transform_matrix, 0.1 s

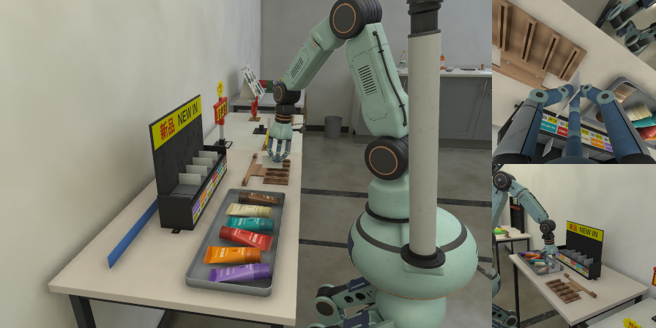R 350 -188 111, 11 1 -99, -21 98 -1, 0, tips 0 -9 146, 5 4 145, -5 4 146. Base. Camera 29 900 567, 35 -85 -39, -93 -38 -1
matrix: -0.971 -0.212 0.107 0.350 -0.212 0.977 0.014 -0.188 -0.108 -0.009 -0.994 0.111; gripper: 0.000; thumb: 0.000 -0.009 0.146; index: 0.005 0.004 0.145; middle: -0.005 0.004 0.146
base: 0.000 0.000 0.000

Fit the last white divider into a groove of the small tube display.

matrix: -0.971 -0.213 0.105 0.371 -0.213 0.977 0.017 -0.150 -0.106 -0.006 -0.994 0.134; gripper: 0.039; thumb: 0.000 0.020 0.126; index: -0.027 -0.015 0.113; middle: 0.027 -0.016 0.112
